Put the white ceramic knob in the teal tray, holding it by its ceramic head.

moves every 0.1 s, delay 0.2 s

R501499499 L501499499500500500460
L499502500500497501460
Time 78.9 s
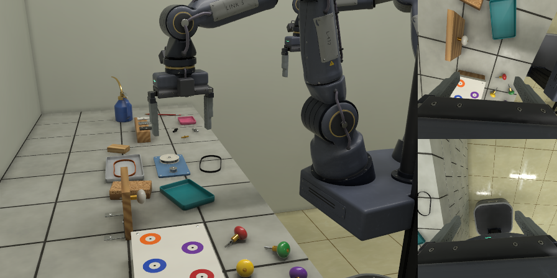C519 R577566606500600500594500535110e648500575 L482572470500600500594500535110e554491493

L496506502501492502460
L492511504502485503500
L487517505503479505460
L484521506503474506470
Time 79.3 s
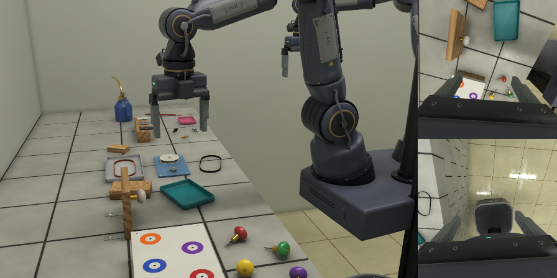C519 R576566605500600500594500535110e648500575 L481574470499600501591501542092e553492493

L484522506503473506500
R502500500 L484522506503472506500
L483523506503472507500
L483523505503472507500
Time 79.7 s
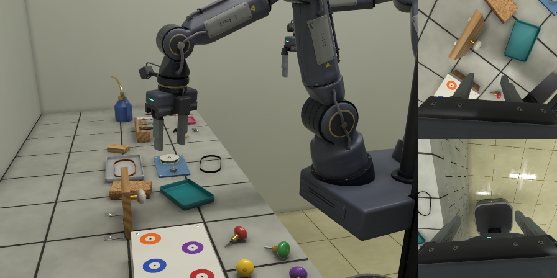C519 R576566605500600500594500535110e648500575 L474583473490599503568505573055e549493492

L484523504504472507500
L484523504504471507500
L485523503503472506500
L486524502503472506500
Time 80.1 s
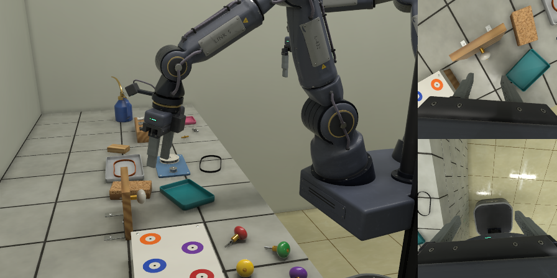C519 R577566605500600500594500535110e648500575 L465594476478598501527505596055e542495491

L487523501503473506500
L490520500503477506500
L493515500502483504500
L497507499501490503500
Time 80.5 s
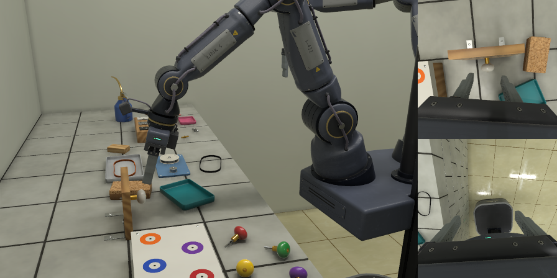C519 R577566605500600500594500535110e648500575 L460603477472596496492502600055e537498490

hold
L501500499
hold
hold
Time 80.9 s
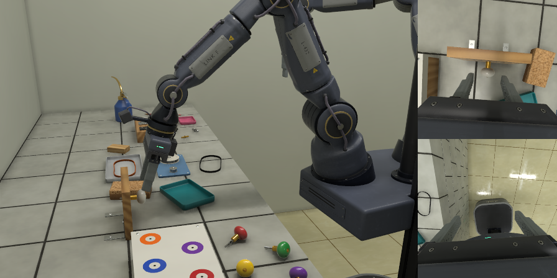C519 R577566605500600500594500535110e648500575 L458607476469595494480500598055e534499490

hold
L501498500
L502497499
hold
hold
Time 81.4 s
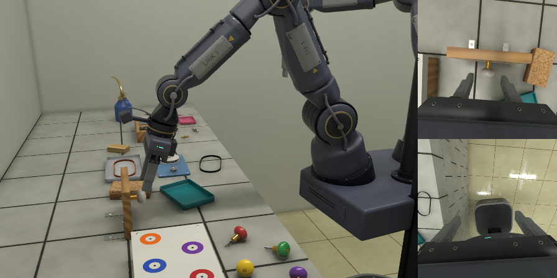C519 R577566605500600500594500535110e648500575 L458607476469595494480500598055e534499490

hold
L499505500
L497512500
L495518500
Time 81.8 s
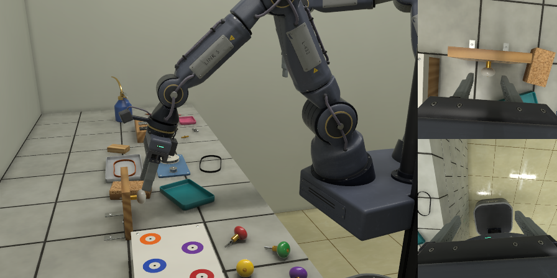C519 R577566605500600500594500535110e648500575 L458607476469595494480500598055e534499490

L494520499500499500493
L495517499
L497512499
hold
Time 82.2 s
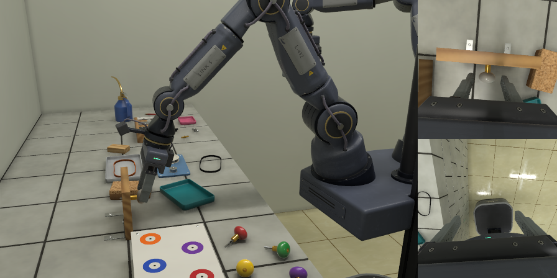C519 R576566605500600500594500535110e648500575 L456615476470595493479500598055e529502490

L501500499500500500493
hold
L501499499500500500493
hold
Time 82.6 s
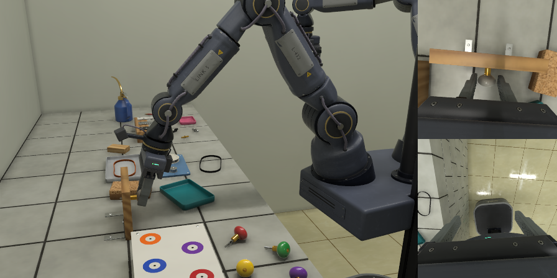C519 R577566605500600500594500535110e648500575 L455617476470595493479500598041e526504490

L501500500500500500493
hold
hold
hold
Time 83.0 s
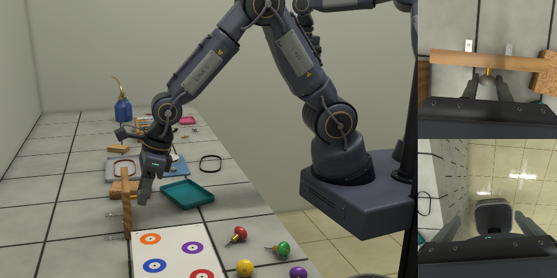C519 R577566605500600500594500535110e648500575 L455617476470595493479501598033e526504490

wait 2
L507500501
L513500502
L518500504
L520499505
L526498511501500499500
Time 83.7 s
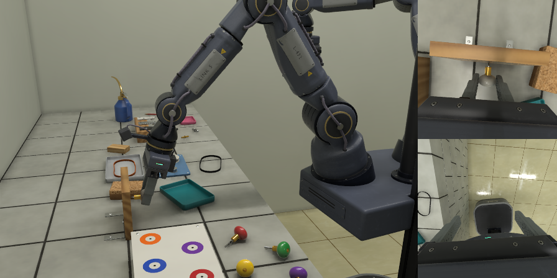C519 R577566606500600500594500535110e648500575 L459617477470595493479500598034e528503490

L532498520501501496500
L536499534502500491500
L535500544503500485500
L533503549504500483500
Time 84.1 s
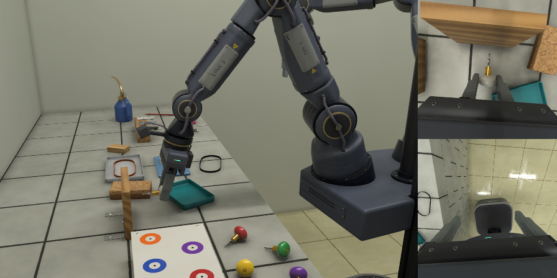C519 R577566605500600500594500535110e648500575 L470617483474596494480500598033e533500491

L529505549504500483500e492504502
L524508542503500488500
L517508529502500493500
L510505515
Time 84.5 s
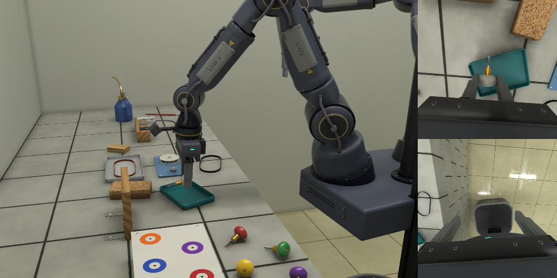C519 R577566606500600500594500535110e648500575 L483619503496600499480501598033e534499493

L504501505
hold
hold
L500505503
L500512505
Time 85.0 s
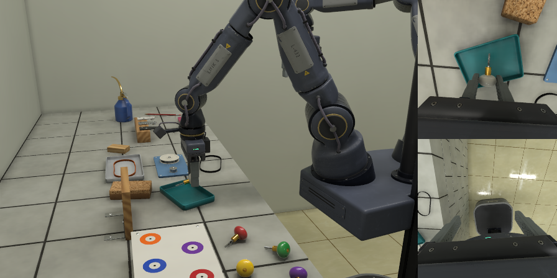C519 R577566605500600500594500535110e648500575 L486621509500600500480500598033e532500494

L500515504
L500515502
L500511501
L501507500
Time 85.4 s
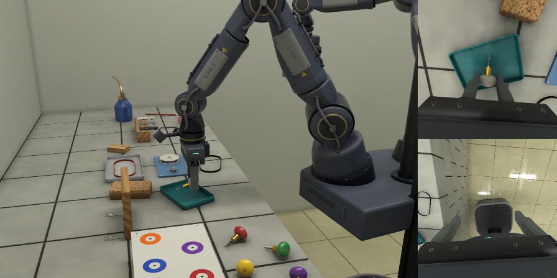C519 R577566606500600500594500535110e648500575 L486625510500600500480500598033e528502495

L501503499
hold
L501500499
hold
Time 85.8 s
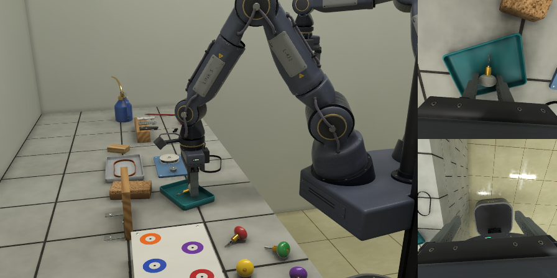C519 R577566606500600500594500535110e648500575 L486629511500600500480500598033e525504496

L501500499500500500517
hold
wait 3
L501499500
L501497500
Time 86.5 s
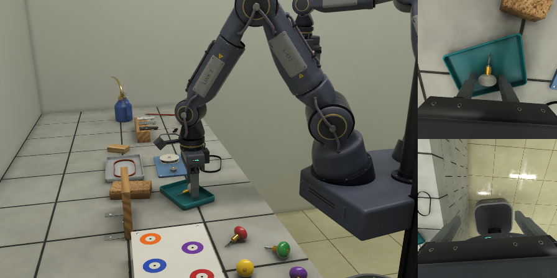C519 R577566605500600500594500535110e648500575 L486629511500600500480500598051e525504496

L501490500
L501482500
L501471500
L501461500
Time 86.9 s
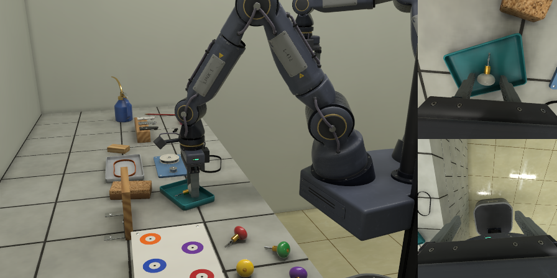C519 R577566605500600500594500535110e648500575 L486627511500600500480500598050e528502495

L501456500
L501457499
L501464499
L501473500
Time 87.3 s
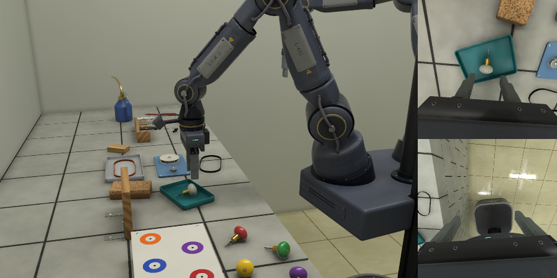C519 R577566605500600500594500535110e648500575 L486613511500600500480500598050e537497494

L501486500
hold
L501499499
hold
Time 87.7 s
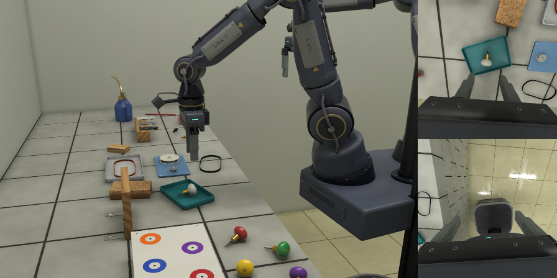C519 R577566605500600500594500535110e648500575 L486602511500600500480500598050e544494492

hold
hold
L501499500
hold
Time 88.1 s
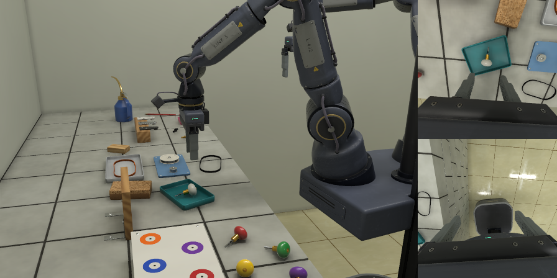C519 R577566605500600500594500535110e648500575 L486602511500600500480500598050e544494492

hold
hold
hold
hold
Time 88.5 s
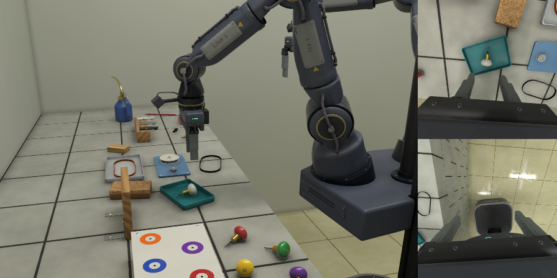C519 R577566605500600500594500535110e648500575 L486602511500600500480500598050e544494492

done
